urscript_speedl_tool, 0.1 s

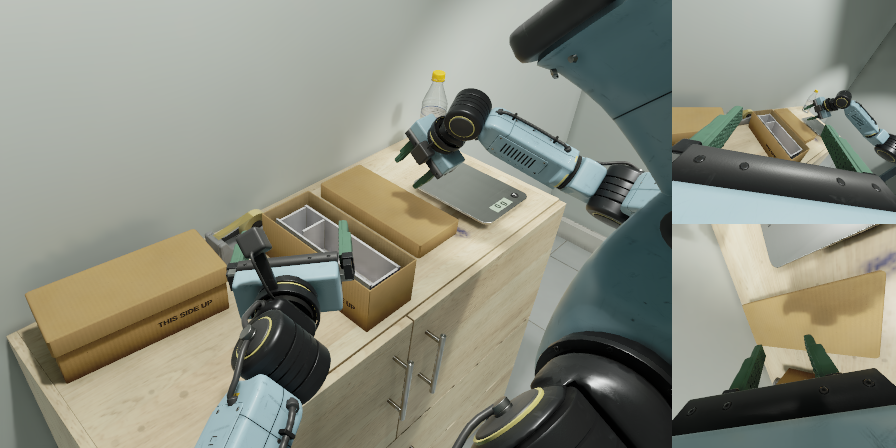R 168 644 1023, -36 83 42, 56 56 -61, 55. L -40 453 561, 0 11 99, 99 -15 1, 110. Camera 782, 1 61 79, 100 -2 0

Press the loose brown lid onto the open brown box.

speedl(in_tool([0.002, 0.032, 0.114, 0.00, 0.00, 0.00]), a=5) # right
rq_move(127) # right
speedl(in_tool([0.000, 0.000, 0.000, 0.00, 0.00, 0.00]), a=5) # left
rq_move(0) # left
